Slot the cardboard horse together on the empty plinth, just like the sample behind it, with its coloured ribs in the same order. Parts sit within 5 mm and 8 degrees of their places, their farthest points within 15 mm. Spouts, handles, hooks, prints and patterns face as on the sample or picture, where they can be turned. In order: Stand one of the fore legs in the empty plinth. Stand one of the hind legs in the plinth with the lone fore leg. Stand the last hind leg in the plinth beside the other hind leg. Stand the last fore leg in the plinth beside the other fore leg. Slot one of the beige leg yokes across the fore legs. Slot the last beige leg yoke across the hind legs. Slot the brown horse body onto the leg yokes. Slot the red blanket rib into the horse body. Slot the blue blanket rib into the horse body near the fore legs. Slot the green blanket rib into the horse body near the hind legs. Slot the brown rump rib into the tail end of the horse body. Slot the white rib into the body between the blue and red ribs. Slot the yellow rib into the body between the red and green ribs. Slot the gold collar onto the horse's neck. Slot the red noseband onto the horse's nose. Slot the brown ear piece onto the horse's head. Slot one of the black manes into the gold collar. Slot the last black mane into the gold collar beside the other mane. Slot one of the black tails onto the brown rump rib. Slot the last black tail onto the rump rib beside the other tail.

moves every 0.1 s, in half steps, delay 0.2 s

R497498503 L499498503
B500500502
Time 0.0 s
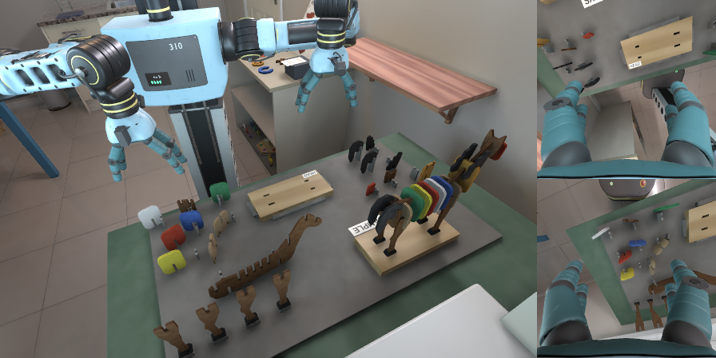C543 R431593362500600500600500510112t519434631i519566631m481566631r481434631e361550390 L531587410500600500401500490112t519566631i519434631m481434631r481566631e550565476

B500500508
B500499518
R499500503 B500499527
B501499536
B501499544
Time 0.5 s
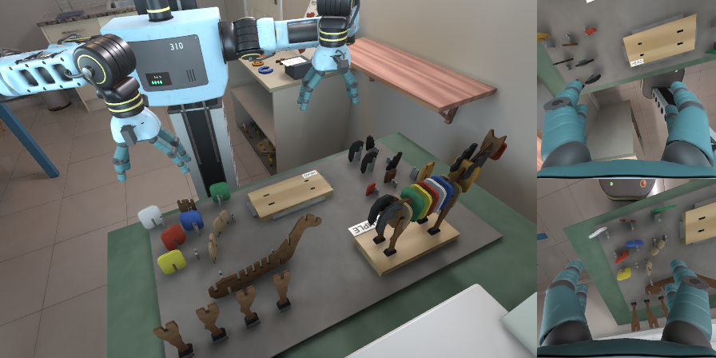C543 R435593363500600500599500513112t519434631i519566631m481566631r481434631e362550388 L534587414500600500401500487112t519566631i519434631m481434631r481566631e550565479

B501498552
B501498559
B501498565
L496498501 B501498571
B501498576
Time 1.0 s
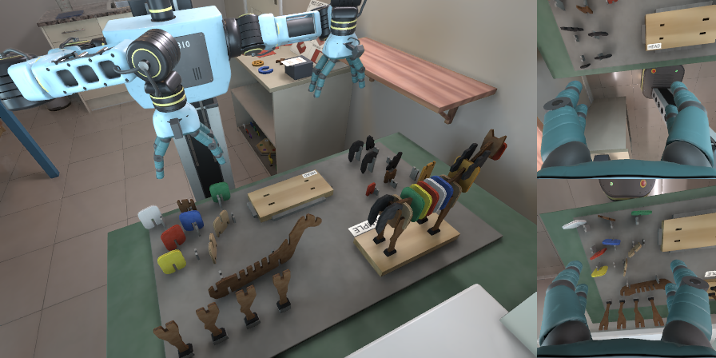C543 R455593366500600500595500531112t519434631i519566631m481566631r481434631e378550380 L543587434500600500405500469112t519566631i519434631m481434631r481566631e548565500

B501498580
R498498501 B501498583
B501498585
B501497586
B501497587
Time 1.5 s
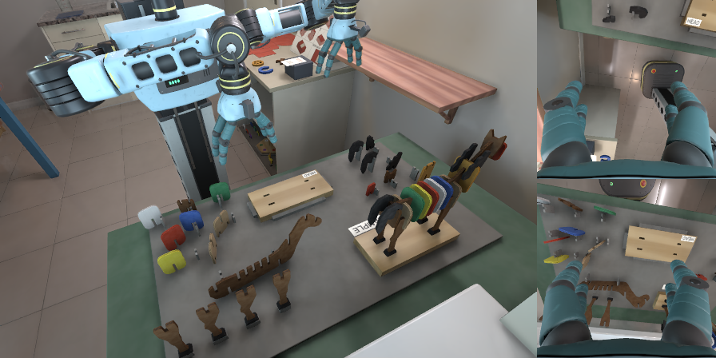C543 R485593380500600500583500556112t519434631i519566631m481566631r481434631e406550371 L550587469500600500417500444112t519566631i519434631m481434631r481566631e536565533

B501497586
B501498584
B501498581
B502498578
B501498573
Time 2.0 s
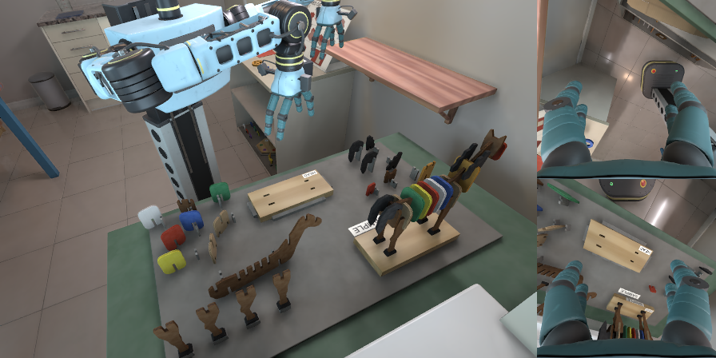C543 R511593403500600500562500579112t519434631i519566631m481566631r481434631e439550371 L546587508500600500438500421112t519566631i519434631m481434631r481566631e514565565

B501498568
B501498562
B501498555
B500498547
B500499539
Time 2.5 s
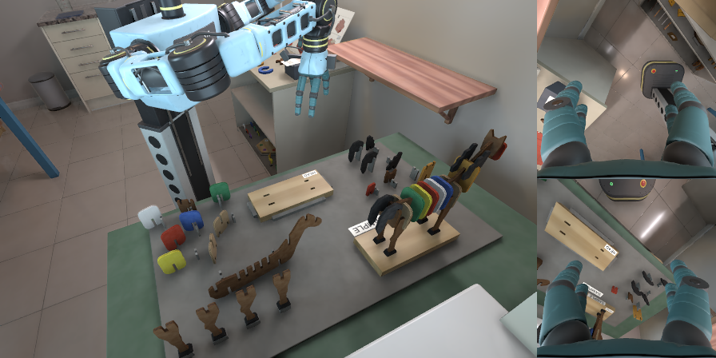C543 R526593427500600500541500591112t519434631i519566631m481566631r481434631e465550378 L534587538500600500459500409112t519566631i519434631m481434631r481566631e488565585

B501499531
B501500522
B500500512
hold
hold
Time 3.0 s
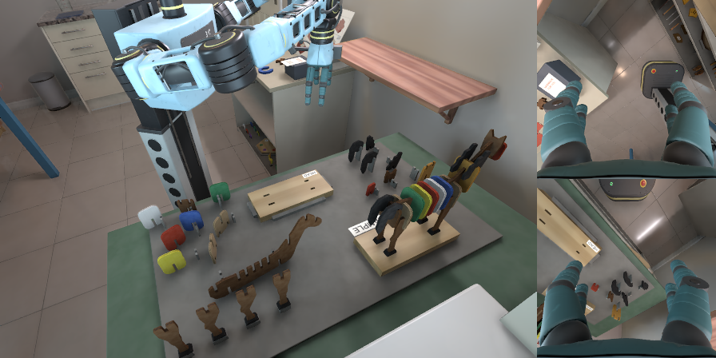C543 R531593439500600500530500596112t519434631i519566631m481566631r481434631e478550385 L527587550500600500470500404112t519566631i519434631m481434631r481566631e473565593

hold
hold
hold
hold
hold
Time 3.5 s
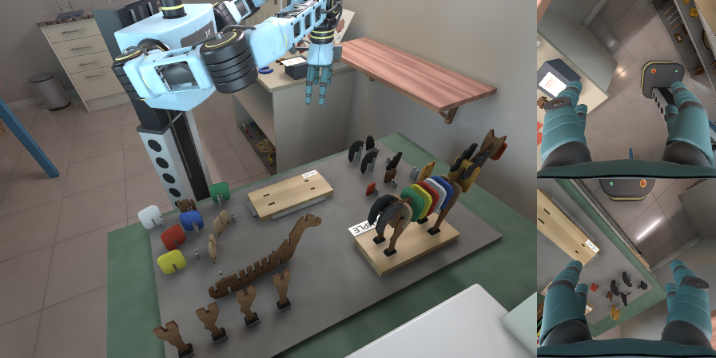C543 R531593439500600500529500596112t519434631i519566631m481566631r481434631e479550385 L526587550500600500471500404112t519566631i519434631m481434631r481566631e472565593

L500502494499504498500
L506506487497508497500
L515512480494514494500
L521518474491518492500
L526524466490524489500
L532530458489530485500
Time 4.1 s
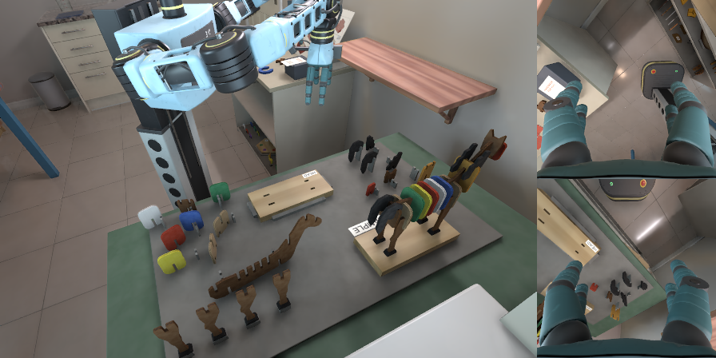C543 R531593439500600500529500596112t519434631i519566631m481566631r481434631e478550385 L527588549501600499467499405112t519566631i519434631m481434631r481566631e473565593

Re500500500 L537534447485536482500e509508497
L543540439484542476500e509510497
Re500502500 L547542433482548472500e511512496
L549544427483554468500e509508497
Re503502501 L550544422482558464500e511508496
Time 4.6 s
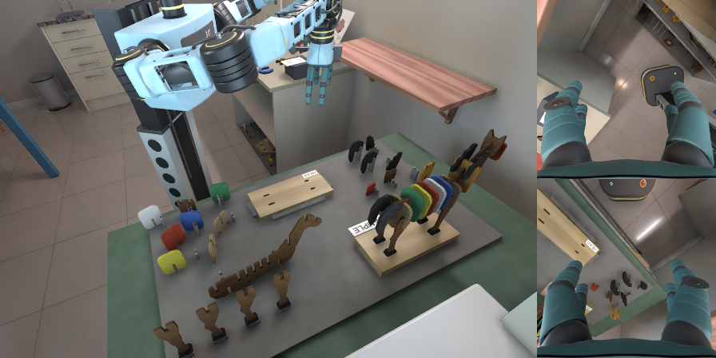C543 R531593439500600500529500596112t519434631i519566631m481566631r481434631e478550385 L535594541509599490449496414112t519566631i519434631m481434631r481566631e474565592

L550546416482562460500e511506494
Re503502501 L550546411484566453500e511508496
L554546408485568444500e511508494
Re503504501 L562546408487568429500e507514496
L567540406490566413500e501520497
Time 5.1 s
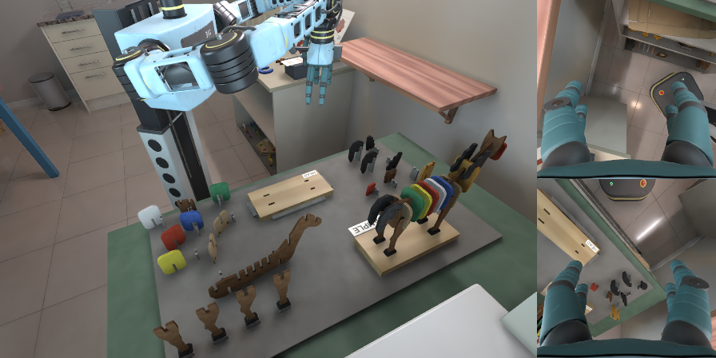C543 R531593439500600500529500596112t519434631i519566631m481566631r481434631e479550385 L545603526524593473420503440112t519566631i519434631m481434631r481566631e477566591

Re501496502 L566526402492566393500e499528498
L551502394492570380500e497530499
L523468385493580367500e497524499
L485432379500596356500e503502497
L448402382517614342500
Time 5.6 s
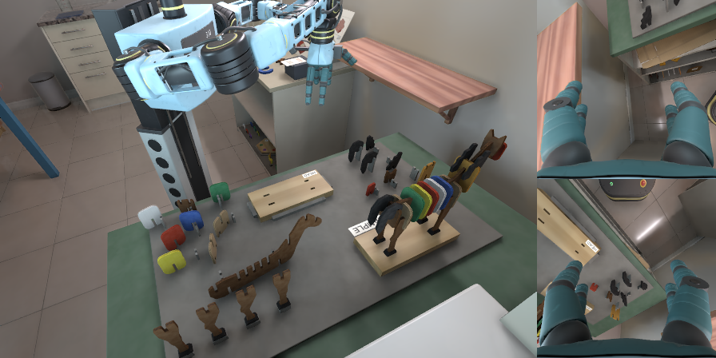C543 R531593440500600500529500596112t519434631i519566631m481566631r481434631e479550385 L560610507554568451417550477112t519566631i519434631m481434631r481566631e478569591

Re501498502 L417384403540630329500e516412492
L398382441567642315500e510356486
L385400496590650309500e488322477
L381430561601646325500e454322475
L391462610596626360500e425366485
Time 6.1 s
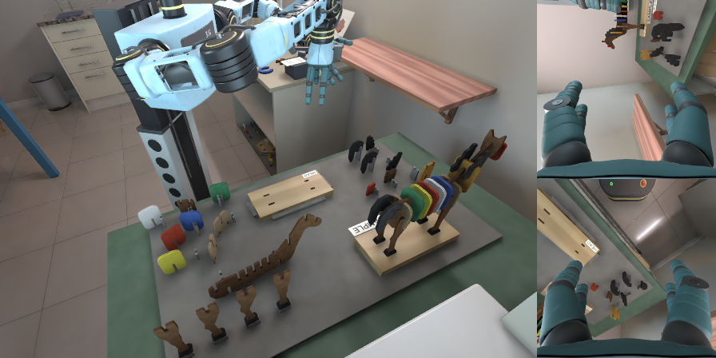C543 R531593439500600500529500596112t519434631i519566631m481566631r481434631e478550385 L553591486547519414507597525112t519566631i519434631m481434631r481566631e480560590

L408486628578594404500e417432503
L426502618554564442500e425496521
L437512595537544466500e443538530
L446520571529534480500e461558530
L451528554527530485500e473570528
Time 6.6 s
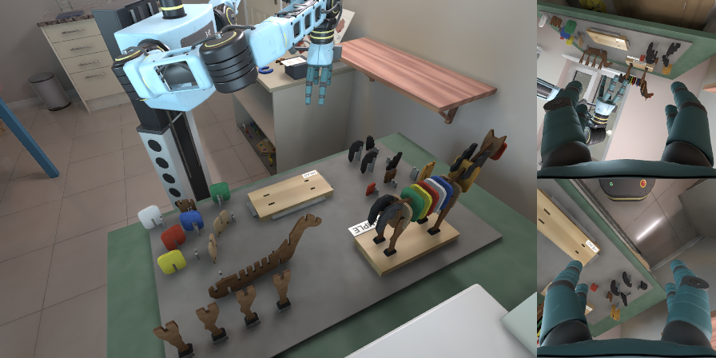C543 R531593439500600500529500596112t519434631i519566631m481566631r481434631e478550385 L533583501503549413594529520112t519566631i519434631m481434631r481566631e468537588

L457532542527528487500e487574523
L463532535527528487500e498570518
L470532529530526488500e507570515
L477532527530524488500e515558508
L483530525532522487500e520552504
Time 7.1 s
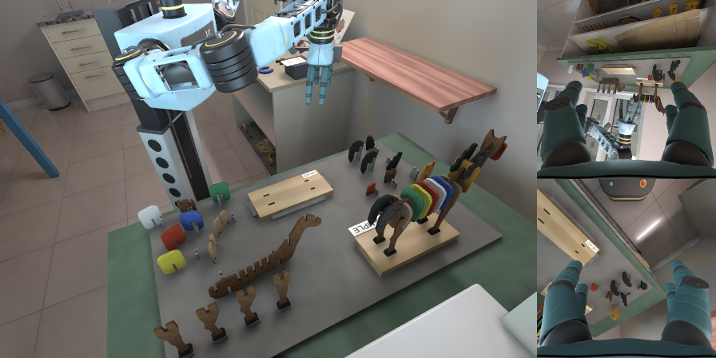C543 R531593439500600500529500596112t519434631i519566631m481566631r481434631e478550385 L523588513493564424599515504112t519566631i519434631m481434631r481566631e461549594

L491528522532520487500e520546504
L494524521529516486500e523538499
L500520519527514487500e525532498
L501516516527512487500e523526499
L503512516526510489500e527522497
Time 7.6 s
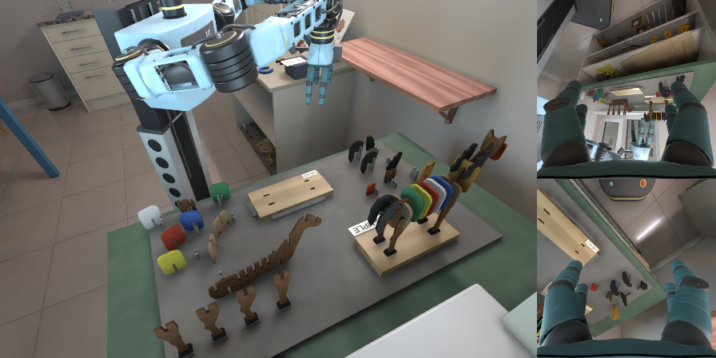C543 R531593439500600500529500596112t519434631i519566631m481566631r481434631e478550385 L520594519489579439599508492112t519566631i519434631m481434631r481566631e463559595

L504508513522508490500e522516497
L506506511518506492500e518510498
L505502509516504492500e515506499
L502502506513502494500e512506498
L501500504509502495500
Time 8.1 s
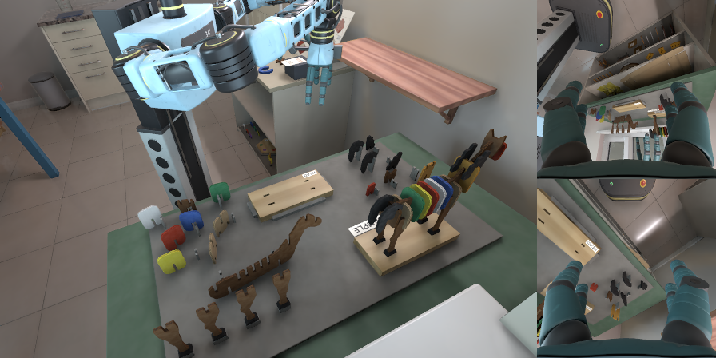C543 R531593439500600500529500596112t519434631i519566631m481566631r481434631e478550385 L522597522491588453599502486112t519566631i519434631m481434631r481566631e467563594

hold
hold
hold
hold
hold
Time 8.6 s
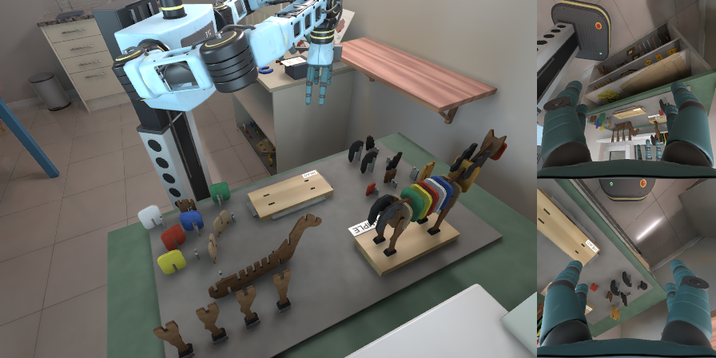C543 R531593440500600500529500596112t519434631i519566631m481566631r481434631e478550385 L522598524493591458599500484112t519566631i519434631m481434631r481566631e468563594

hold
L495498497
hold
hold
L496498499
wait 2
R494502481500498500500t500511500i500490500m500490500r500510500
R489504461500494500500t500512500i500488500m500488500r500512500
R484508434500490500500t500511500i500489500m500489500r500511500
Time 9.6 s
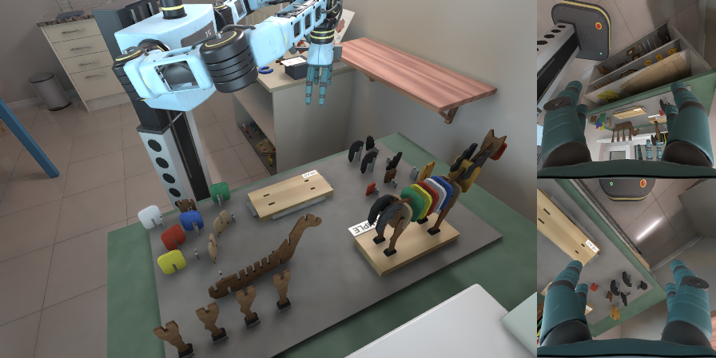C543 R531593439500600500529500596112t519434631i519566631m481566631r481434631e478550385 L522598524493591458599500484112t519566631i519434631m481434631r481566631e468563594

R478512410500486500500t500510499i500490499m500490499r500510499
R473516387500482500500t500511500i500489500m500489500r500511500
R469518371500480500500t500511500i500489500m500489500r500511500
R468520361500478500500t500512500i500488500m500488500r500511500e432516417 L497498499
R467520357500476500500t500512500i500489500m500489500r500511500
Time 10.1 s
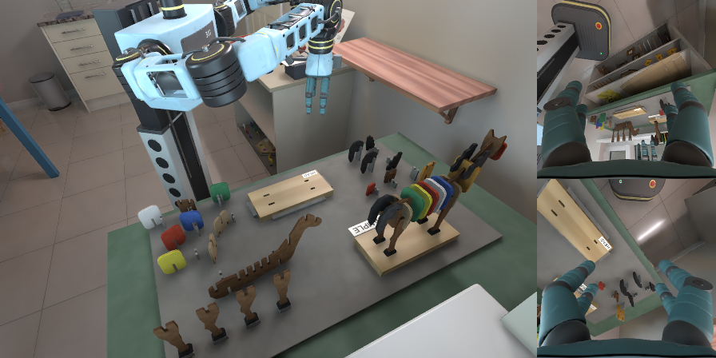C543 R529595425500600500521500598079t519453631i519549631m481549631r481451631e473552376 L522598523493591458599500484112t519566631i519434631m481434631r481566631e468563594

R467522357498476501500t500511500i500489500m500489500r500511500
R466522355498476501500t500512500i500489500m500489500r500511500
R466522355498478501500t500512500i500488500m500488500r500512500
R466520355500478500500t500512500i500488500m500488500r500512500
R466520355500478500500t500506500i500487500m500487500r500513500e425512458
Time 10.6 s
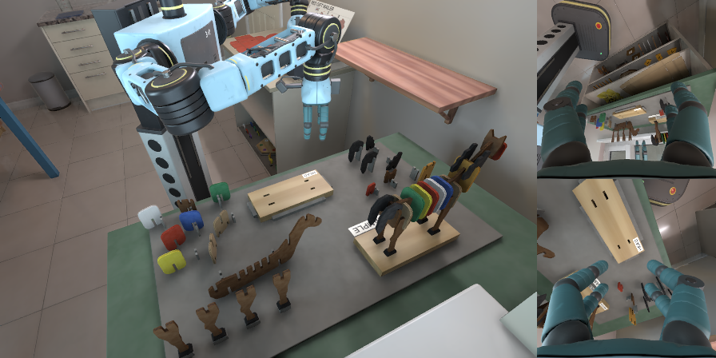C543 R523599397500600500506500600047t519470631i519533631m481533631r481467631e459556360 L522598523493591458599500484112t519566631i519434631m481434631r481566631e468563594

R467520357498476501500t500506500i500494500m500494500r500506500e432506466
R467520357498476501500i500494500m500494500r500506500
R467520357498476501500t500505499i500494498m500494498r500506498
R467522357498478501500t500511496i500482494m500482494r500518494
R467522357498478501500t500500499i500498500m500498500r500502500
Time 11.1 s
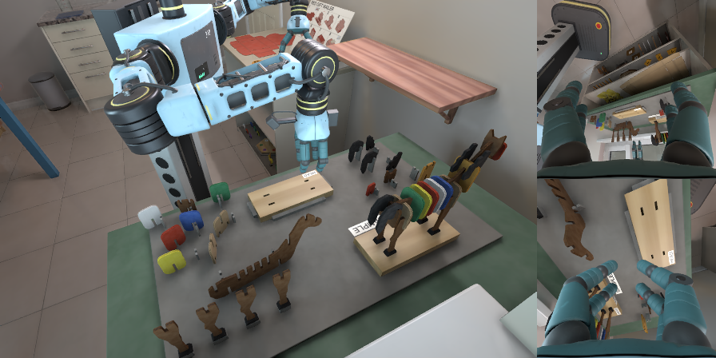C543 R517604369500600501490499599023t519481631i519521632m481521632r481479632e444559351 L522598523493591458599500484112t519566631i519434631m481434631r481566631e468563594

R467522357498478501500t500497501i500502501m500502501
R467520357497476499500
R467520357499476498500
R468520361499476498500
R469520371498480501500e507500502
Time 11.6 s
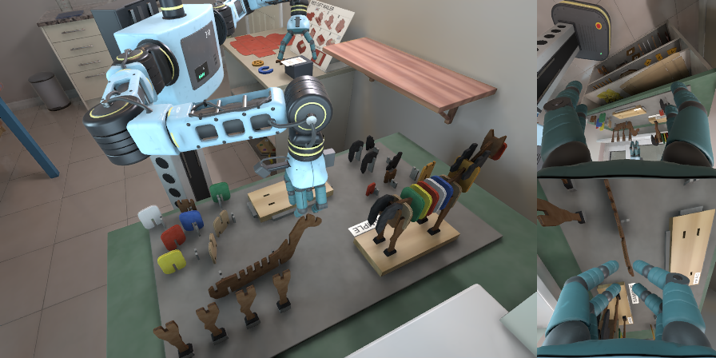C543 R512608341500600501475499597018t519482631i519517631m481517631r481483631e436561348 L522598523493591458599500484112t519566631i519434631m481434631r481566631e468563594

R474516384498482501500e512500504
R480512408497484499500e518496504
R485508429497488499500
R490506457
hold
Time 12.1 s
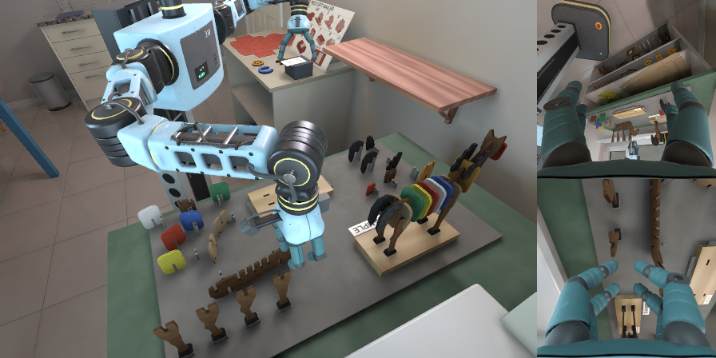C543 R506612318500600501462499593020t519482631i519518631m481518631r481482631e436562348 L522598523493591458599500484112t519566631i519434631m481434631r481566631e468563594

R497500492
hold
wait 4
R497496503
hold
hold
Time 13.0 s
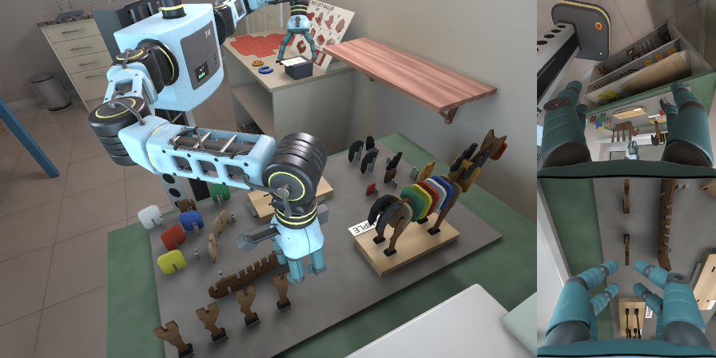C543 R506612314500600500460500592020t519482631i519518631m481518631r481482631e438562348 L522598523493591458599500484112t519566631i519434631m481434631r481566631e468563594

hold
hold
R498512501
R496524501
R496532501
R496530501
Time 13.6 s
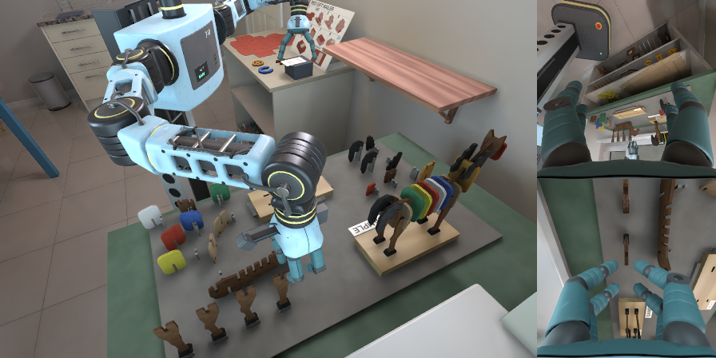C543 R506613314500600500460500592020t519482631i519518631m481518631r481482631e437562348 L522598523493591458599500484112t519566631i519434631m481434631r481566631e468563594

hold
hold
hold
Rt500505500i500495500m500495500r500505500
hold
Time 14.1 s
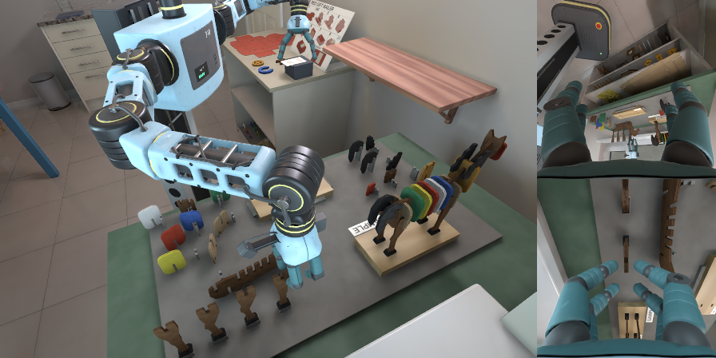C543 R505617314500600500460500592020t519482631i519518631m481518631r481482631e437563348 L522598523493591458599500484112t519566631i519434631m481434631r481566631e468563594

Rt500505500r500505500
Rt500505500i500495500m500495500r500506500
Rt500505500i500495500m500495500r500505500
Rt500505500i500495500m500495500r500505500
Rt500506500i500495500m500495500r500506500
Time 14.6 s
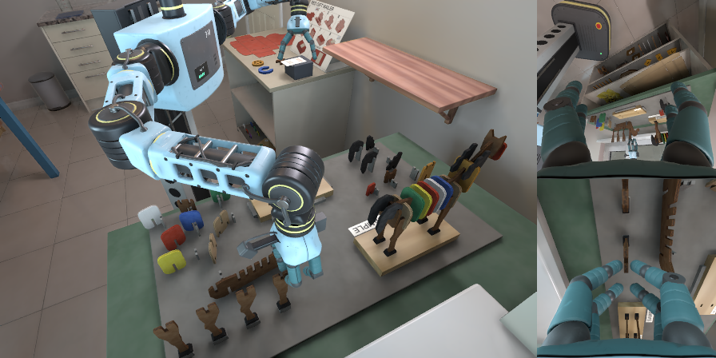C543 R505617314500600500460500592008t519488631i519512631m481512631r481489631e437564348 L522598523493591458599500484112t519566631i519434631m481434631r481566631e468563594

Rt500501500i500500499m500495500r500505500
Rt500506497i500491496m500492497r500508496
Rt500518490i500472484m500475485r500525484
Rt500528481i500459469m500463469r500538468
Rt500530478i500457462m500460463r500540463
